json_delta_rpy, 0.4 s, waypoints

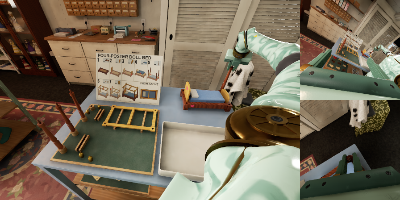R 235 -888 214, 12 -47 -87, -97 -25 0, 17. L 353 405 369, 49 -86 -14, -78 -51 36, 110. Base. Head -48 40. Camera 130 -63 545, 51 -57 -64, -74 -67 0

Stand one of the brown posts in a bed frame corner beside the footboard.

{"right": {"position": {"x": -0.8, "y": -0.2, "z": -9.5}, "grip": 0.00}, "left": {"position": {"x": 0.0, "y": -0.1, "z": 0.0}}, "base": {"forward": -0.1, "left": -0.2, "turn_left": 0.0}}
